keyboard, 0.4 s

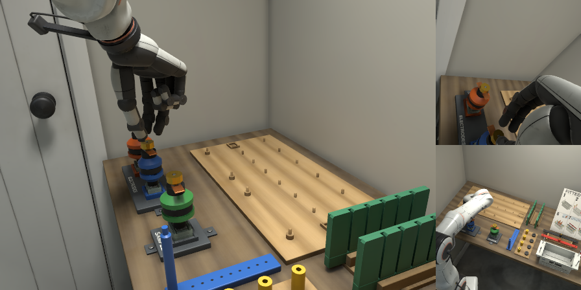R -150 223 644, -3 100 3, 34 -2 94, 17, tips 22 50 174, 33 87 177, 9 89 176, -14 57 92, -30 56 83. Camera 1228, -2 38 93, 100 5 0

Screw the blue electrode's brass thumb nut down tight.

> d1 f1 i1 q15 z16 thumb -1 -10 3 index 1 6 2 middle 1 5 1 ring 0 0 2 little 0 0 1
